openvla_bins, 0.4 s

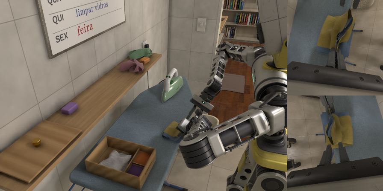R 244 122 1226, -56 82 11, -82 -56 7, 20. L 179 191 1135, -27 35 89, 78 63 -1, 3. Base. Camera 1653, -2 -87 -50

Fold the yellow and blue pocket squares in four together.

136 86 126 119 133 115 47 128 128 128 128 128 128 8 128 128 128
